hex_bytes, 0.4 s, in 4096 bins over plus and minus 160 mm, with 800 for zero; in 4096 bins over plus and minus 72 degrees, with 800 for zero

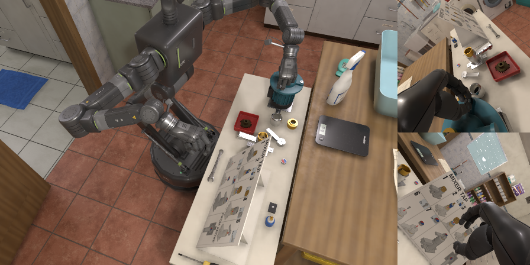R -38 903 544, 26 88 -39, 94 -32 -11, 35, tips 15 22 125, 24 72 126, 6 72 125, -10 40 66, -21 39 60. L 336 1002 949, 0 100 0, 17 0 99, 5, tips 15 -36 125, 24 -55 126, 6 -57 125, -10 -41 59, -22 -41 53. Base. Camera 1976, -3 82 57, 100 4 0

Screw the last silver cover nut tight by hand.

7FD806808800800800A118008008008008008008008008008008008008008008008068028007F9804D20FFF8008027F8800800800800800800800800800800800800800800800
